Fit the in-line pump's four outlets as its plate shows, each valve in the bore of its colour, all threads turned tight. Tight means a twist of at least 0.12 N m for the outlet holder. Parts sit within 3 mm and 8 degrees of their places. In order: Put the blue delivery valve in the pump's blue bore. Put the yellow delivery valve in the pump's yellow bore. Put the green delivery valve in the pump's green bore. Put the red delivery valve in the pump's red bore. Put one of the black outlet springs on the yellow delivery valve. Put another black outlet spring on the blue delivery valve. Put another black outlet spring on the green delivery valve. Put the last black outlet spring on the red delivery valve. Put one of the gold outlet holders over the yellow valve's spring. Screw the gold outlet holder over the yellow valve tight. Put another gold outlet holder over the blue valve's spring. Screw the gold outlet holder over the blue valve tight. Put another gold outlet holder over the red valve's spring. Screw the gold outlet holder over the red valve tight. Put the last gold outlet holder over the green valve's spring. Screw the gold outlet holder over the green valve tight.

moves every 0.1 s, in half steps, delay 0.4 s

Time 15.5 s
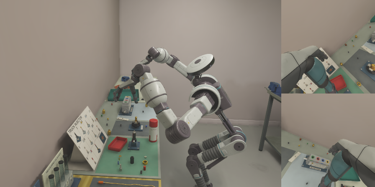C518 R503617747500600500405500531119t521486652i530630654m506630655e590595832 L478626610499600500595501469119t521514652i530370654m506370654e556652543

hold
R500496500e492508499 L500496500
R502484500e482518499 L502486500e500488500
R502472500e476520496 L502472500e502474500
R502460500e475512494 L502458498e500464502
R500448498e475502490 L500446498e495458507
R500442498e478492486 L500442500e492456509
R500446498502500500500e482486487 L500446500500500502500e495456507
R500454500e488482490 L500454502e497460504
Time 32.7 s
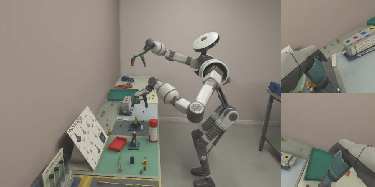C518 R500606832500600500405500531119t521486652i530630654m506630655e597590906 L501669699494600505600505503072t522506653i522383656m508446592e601649612

L513526490517482505500t501490495i500510496
L513526490516480507500t502489487i501510490
L515530491515482506500t502489482i502509485
L513534490515482506500t502493486i503508486
L514536489515482506500t501494493i502509491
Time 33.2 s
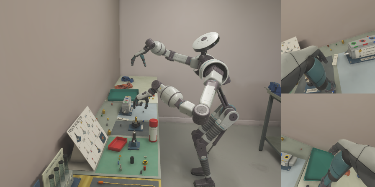C518 R500606832500600500405500531119t521486652i530630654m506630655e597590906 L503673697487598518598509520049t521489653i521393654m508446592e609652608

L516536489516482507500t500493498i501509497
L516536489516482507500t500493499i501509499e541512492
L515536491516482507500t500493500i501505500e539514495
L512534492515480506500t500504499i500501499e536518498
L509532493515482506500t500503500i500501500e533522504
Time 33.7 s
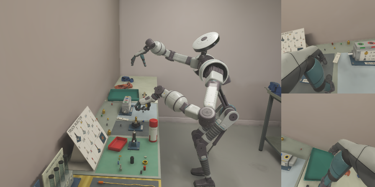C518 R500606832500600500405500531119t521486652i530630654m506630655e597590906 L506681695478593528592510537026t524474634i525411636m508446592e620655606

L509530493515482506500t500499500
L509528493516482507500t500497500
L509526495516482507500t500495500
L506524496517482505500t500499499i500502499
L505522498515480505500t500499500i500501500
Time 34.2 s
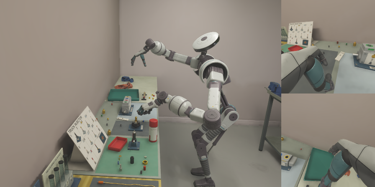C518 R500605832500600500405500531119t521486652i530630654m506630655e597590906 L509689693468587537585509552020t524472633i526417635m508446592e629659605

L505518498515480506500t500501500
L505518498515482506500t500498499i500502499m501500499
L504516500516482507500t500499500i500499500m500500501
L503512499515482506500i500499500m500500501
L502508501509488504500t500500501
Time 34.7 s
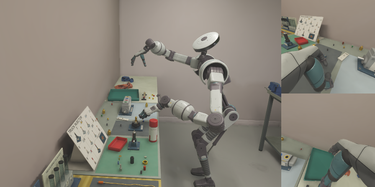C518 R500605832500600500405500531119t521486652i530630654m506630655e597590906 L510695692457579543575504566015t524467633i526418635m508446592e638668608

hold
hold
hold
L500502500
L500504500
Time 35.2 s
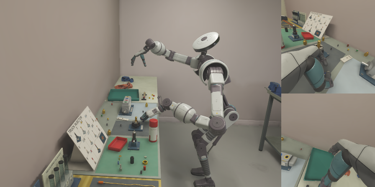C518 R500605832500600500405500531119t521486652i530630654m506630655e597590906 L511697692448572546565500576014t524466633i526418635m508446593e644677613

L500508500e501498498
L500510500e501498498
L500510500e503500499
L500510500
L500510500
L500512500
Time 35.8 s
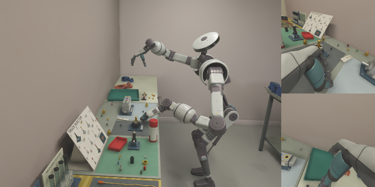C518 R500605832500600500405500531119t521486652i530630654m506630655e597590906 L511698692448572545565500576014t524466633i526418635m508446593e644677614

L500512500
L500510500
L500508500
L500508500
L500508500
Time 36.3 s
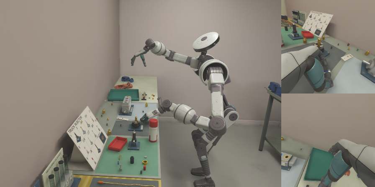C518 R500605832500600500405500531119t521486652i530630654m506630655e597590906 L511701692448572545565500576014t524466633i526418635m508446593e645677614

L500508500
L500508500
L500508500
L500508500
L500508500
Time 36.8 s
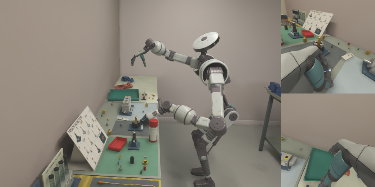C518 R500605832500600500405500531119t521486652i530630654m506630655e597590906 L511703692448572545565500576014t524466633i526418635m508446593e646678615

L500508500
L501508498
L501508498
L500500500
hold
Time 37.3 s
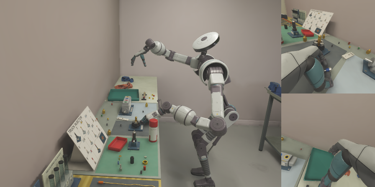C518 R500605832500600500405500531119t521486652i530630654m506630655e597590906 L511705692448572545565500576014t524466633i526418635m508446593e646679615

hold
hold
hold
hold
Lt500498500i500501500
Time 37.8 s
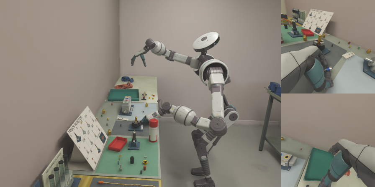C518 R500605832500600500405500531119t521486652i530630654m506630655e597590906 L511706692448572545565500576014t524466633i526418635m508446593e646680616

Lt499495500i500505500
hold
Lt500497500i501505500
Li501505500
Lt500499500i501505500
Lt500498500i500505500
Lt500496500i500505500
Li500505500
